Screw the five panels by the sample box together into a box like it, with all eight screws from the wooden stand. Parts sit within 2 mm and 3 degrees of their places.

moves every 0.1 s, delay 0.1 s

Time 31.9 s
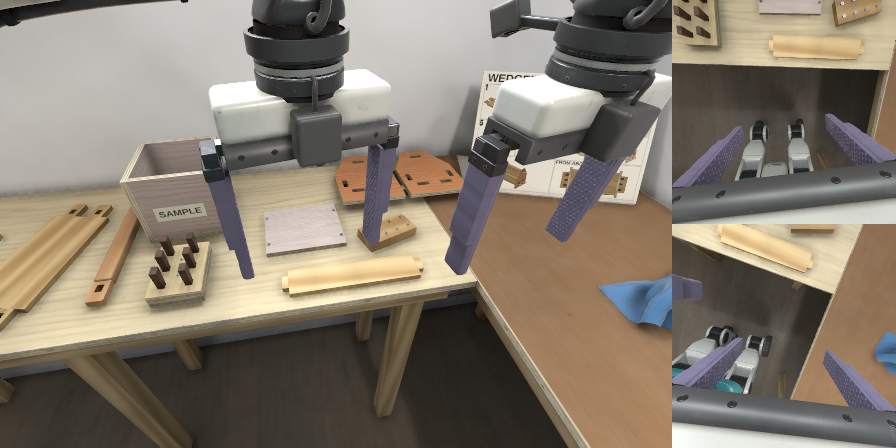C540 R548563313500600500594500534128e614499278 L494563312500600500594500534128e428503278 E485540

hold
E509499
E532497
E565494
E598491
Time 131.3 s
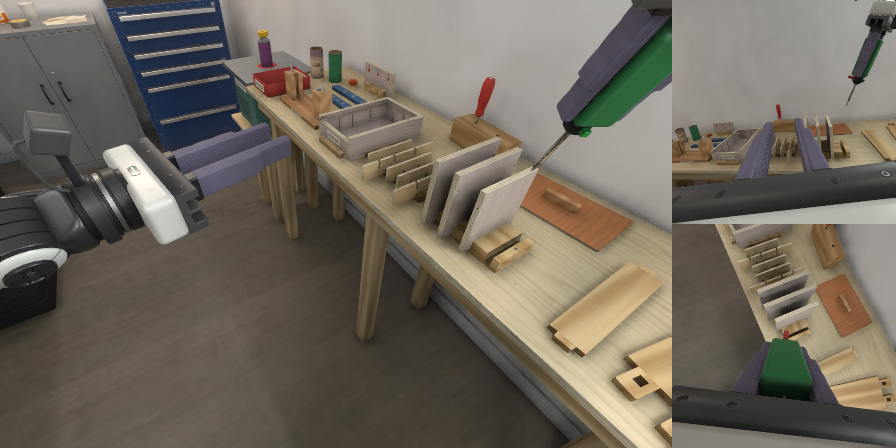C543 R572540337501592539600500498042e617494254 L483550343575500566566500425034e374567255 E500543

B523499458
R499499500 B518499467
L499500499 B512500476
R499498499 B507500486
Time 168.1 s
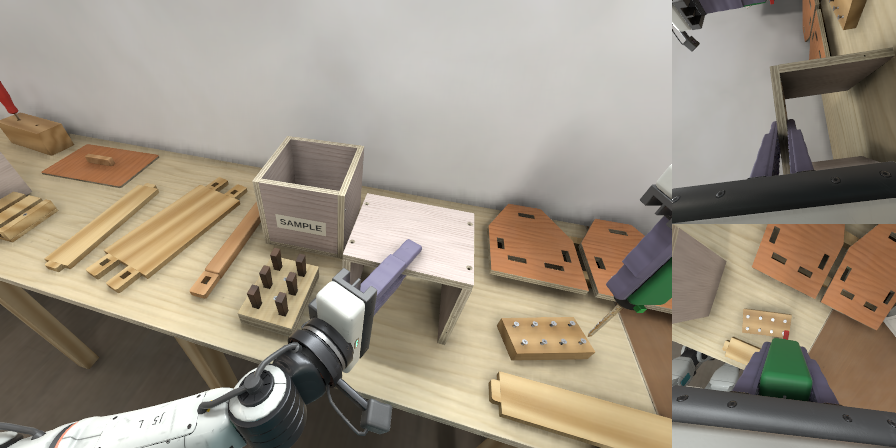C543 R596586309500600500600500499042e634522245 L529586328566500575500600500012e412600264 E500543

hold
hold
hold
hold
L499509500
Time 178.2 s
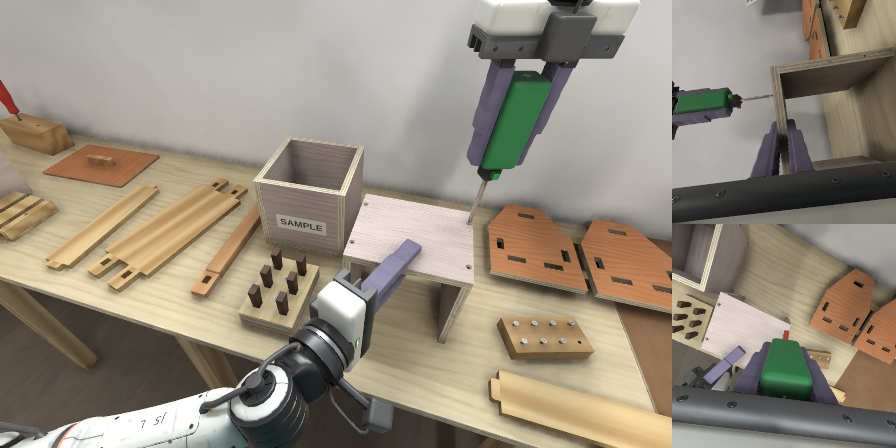C542 R552556341500600502600500500042e598499281 L529586329565500576500600500012e412600265 E500543

hold
R502519502
hold
R502520501
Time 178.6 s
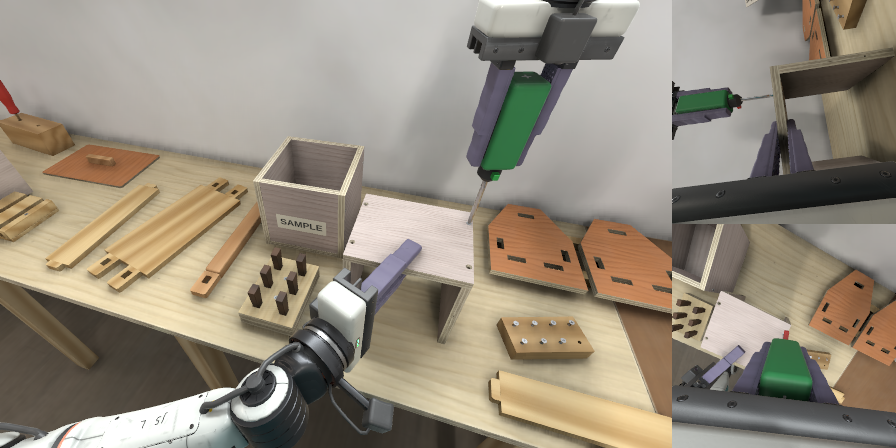C542 R552557341500600502600500501042e598499281 L529586329565500576500600500012e412600265 E500543

hold
hold
R502520502
hold
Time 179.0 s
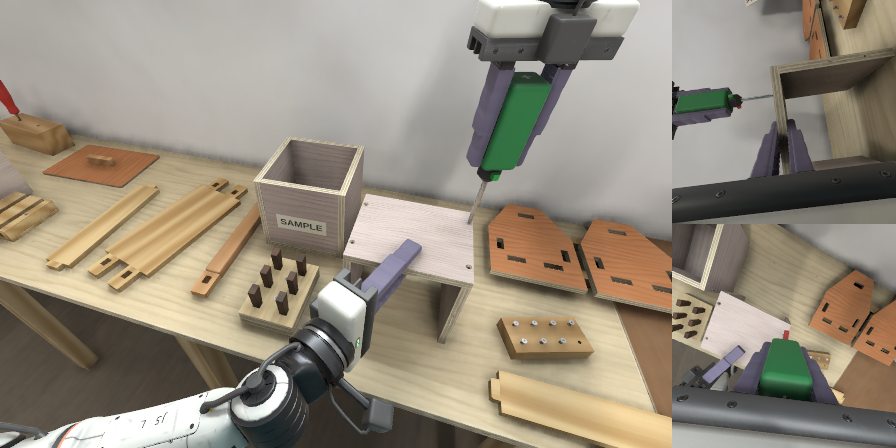C542 R552557341501600503600499501042e598499281 L529586329565500576500600500012e412600265 E500543

hold
R502518502
R502507502
R504497500
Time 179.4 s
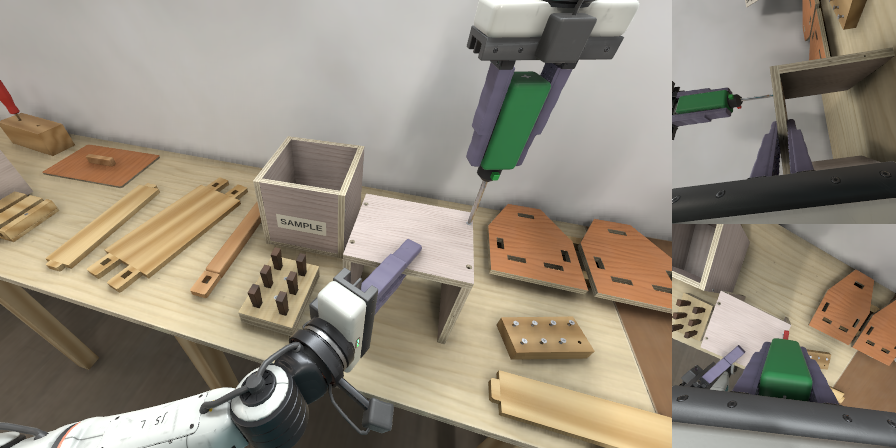C542 R552557341500600502600500501042e598499281 L529586329565500576500600500012e412600265 E500543

R516498493
R530504485
R537513481e533507479
R539521480e535511476
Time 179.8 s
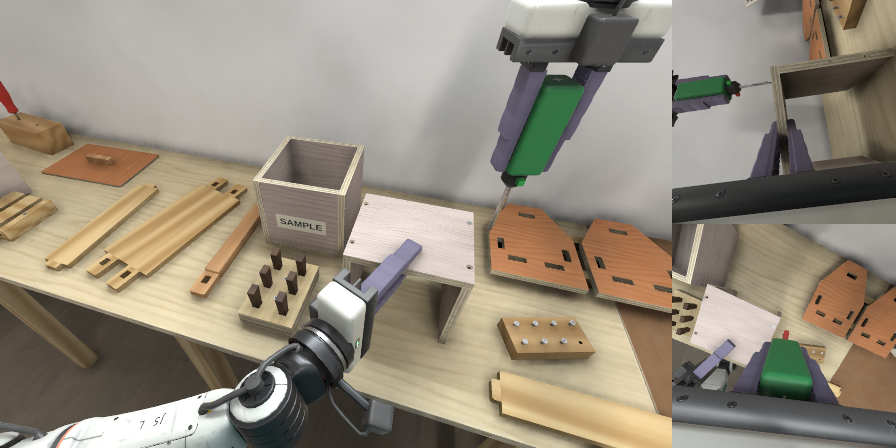C543 R561557336500600501600500498042e603500277 L529585329565500576500600500012e412600264 E500543

R540525480e534516475
R541525480e532519474
R541524479e530519472
R540525479
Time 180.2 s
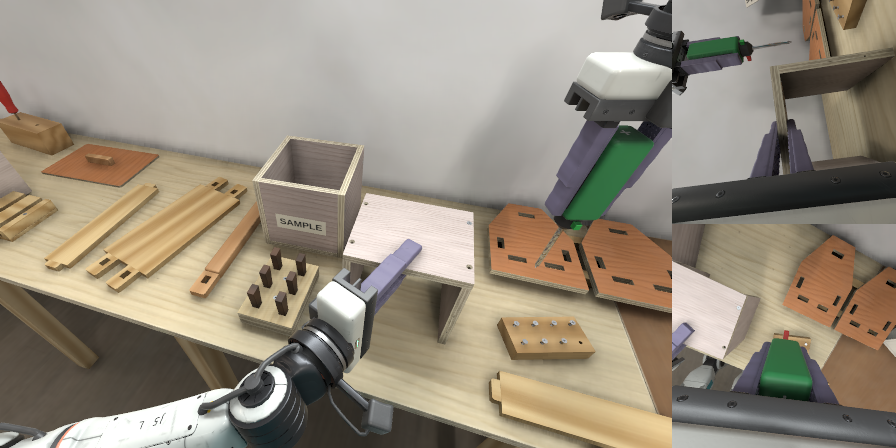C543 R579568326500600501600500498042e619507266 L529585328565500576500600500012e412600264 E500543

R537524482
R532523484
R522521489
R512520495500499499500
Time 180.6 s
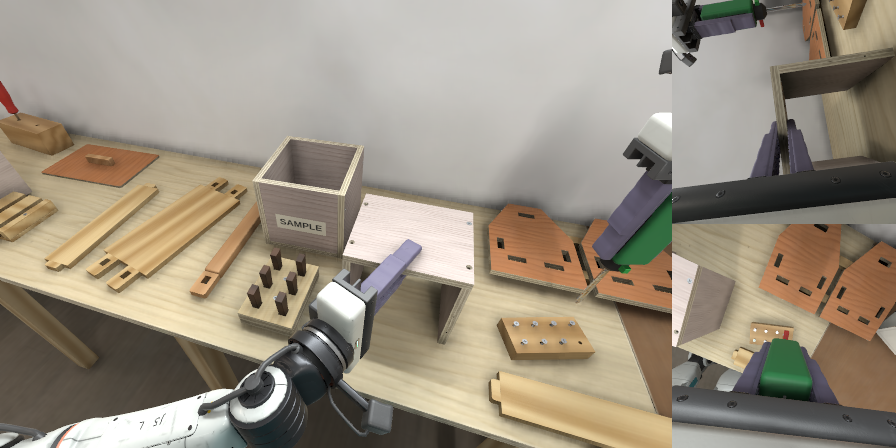C543 R594579318500600501600500498042e629517253 L529586328565500576500600500012e412600264 E500543

R505518499
R501516500
R500509501
hold
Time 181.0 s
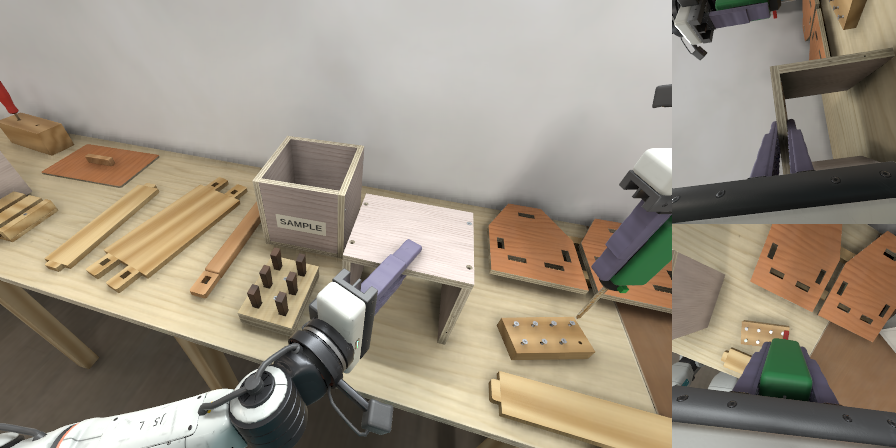C543 R596586317501600501600499499042e631521251 L529586328565500576500600500012e412600264 E500543

R500500501
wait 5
R500500502
hold
hold
hold
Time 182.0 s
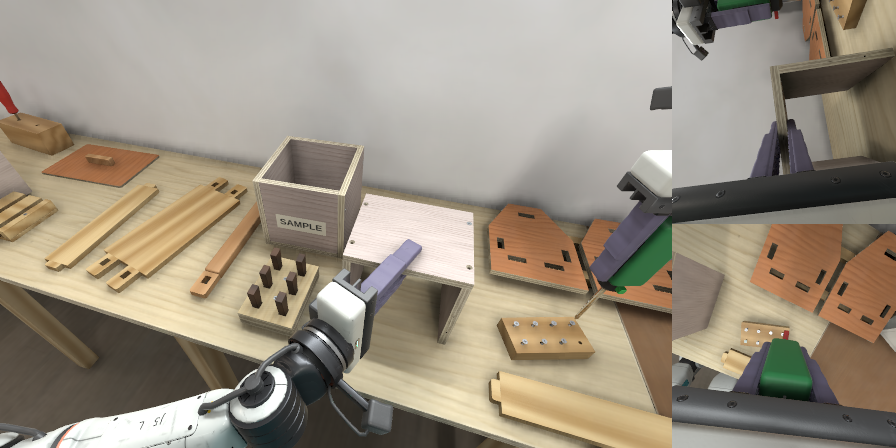C543 R596586318501600501600499499042e631521251 L529586328565500576500600500012e412600264 E500543

R499501500500500501500
R499502499
R499505499
R500507500499501500500
R501507501
